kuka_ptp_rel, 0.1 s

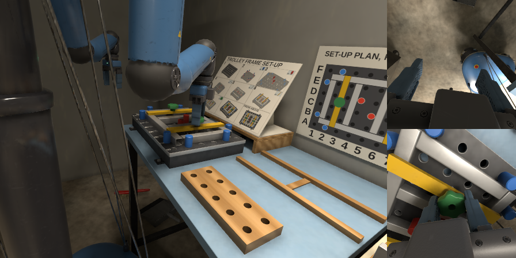R joints -16 -11 117 0 -106 87, 349 -141 110, 0 0 -100, -95 -32 0, 43. L joints 35 13 94 0 -107 -35, 433 464 132, 0 0 -100, 0 -100 0, 94. Torso joints 832. Base. Camera -244 -519 331, 78 52 -34, 58 -81 9

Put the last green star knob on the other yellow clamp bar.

R: PTP_REL {A1 0.14, A2 0.14, A3 -0.14, A4 0.07, A5 -0.01, A6 12.23}
R: GRIP(31.8)
